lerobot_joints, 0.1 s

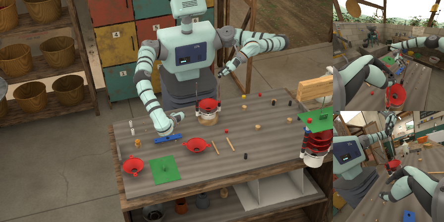R joints 94 41 -116 46 -126 -142 -2, 455 -193 151, -88 0 -47, 0 100 0, 15, tips 12 20 104, 13 59 105, 5 36 62. L joints 72 70 -41 120 125 -58 66, 405 61 305, -37 -64 -67, -86 51 0, 4, tips 13 -27 104, 13 -51 105, 5 -37 56. Torso joints 269. Base. Camera 1873 -493 1306, -78 14 -62, 24 97 -8
{"right_j1.pos": 93.7, "right_j2.pos": 41.5, "right_j3.pos": -116.5, "right_j4.pos": 45.6, "right_j5.pos": -125.7, "right_j6.pos": -141.8, "right_j7.pos": -1.6, "right_grip.pos": 19, "right_thumb_x.pos": 12.4, "right_thumb_y.pos": 20.0, "right_thumb_z.pos": 104.3, "right_index_x.pos": 13.0, "right_index_y.pos": 58.8, "right_index_z.pos": 105.3, "right_middle_x.pos": 5.5, "right_middle_y.pos": 36.2, "right_middle_z.pos": 62.1, "left_j1.pos": 71.7, "left_j2.pos": 70.5, "left_j3.pos": -40.7, "left_j4.pos": 120.2, "left_j5.pos": 125.1, "left_j6.pos": -58.2, "left_j7.pos": 66.3, "left_grip.pos": 5, "left_thumb_x.pos": 12.5, "left_thumb_y.pos": -27.3, "left_thumb_z.pos": 104.1, "left_index_x.pos": 13.2, "left_index_y.pos": -50.8, "left_index_z.pos": 105.0, "left_middle_x.pos": 5.3, "left_middle_y.pos": -36.8, "left_middle_z.pos": 56.4, "t1.pos": 268.9, "forward.pos": 0.0, "left.pos": 0.0, "turn_left.pos": 0.0}

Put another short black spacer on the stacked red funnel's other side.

{"right_j1.pos": 93.7, "right_j2.pos": 41.5, "right_j3.pos": -116.4, "right_j4.pos": 45.6, "right_j5.pos": -125.7, "right_j6.pos": -141.8, "right_j7.pos": -1.6, "right_grip.pos": 18, "right_thumb_x.pos": 12.5, "right_thumb_y.pos": 20.2, "right_thumb_z.pos": 104.3, "right_index_x.pos": 13.0, "right_index_y.pos": 58.7, "right_index_z.pos": 105.3, "right_middle_x.pos": 5.5, "right_middle_y.pos": 36.2, "right_middle_z.pos": 62.2, "left_j1.pos": 70.9, "left_j2.pos": 70.3, "left_j3.pos": -41.0, "left_j4.pos": 120.5, "left_j5.pos": 124.2, "left_j6.pos": -57.6, "left_j7.pos": 66.0, "left_grip.pos": 0, "left_thumb_x.pos": 12.8, "left_thumb_y.pos": -32.8, "left_thumb_z.pos": 102.5, "left_index_x.pos": 13.9, "left_index_y.pos": -45.7, "left_index_z.pos": 103.4, "left_middle_x.pos": 5.2, "left_middle_y.pos": -36.7, "left_middle_z.pos": 57.0, "t1.pos": 268.9, "forward.pos": 0.0, "left.pos": 0.0, "turn_left.pos": 0.0}
